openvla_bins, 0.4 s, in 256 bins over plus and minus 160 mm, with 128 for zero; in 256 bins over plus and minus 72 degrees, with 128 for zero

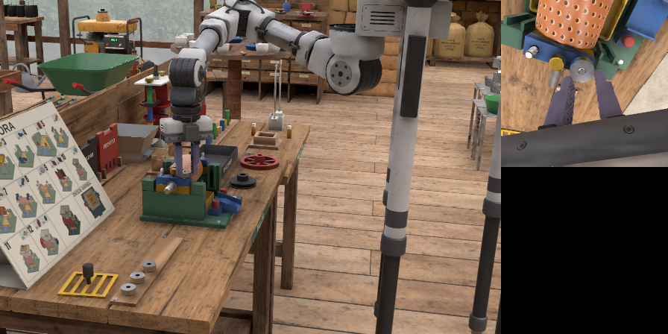R -146 7 1508, -2 96 28, 92 -9 38, 25. Base. Camera 1399, 2 -95 -30

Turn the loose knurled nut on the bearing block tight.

128 128 128 128 128 128 92 128 128 128
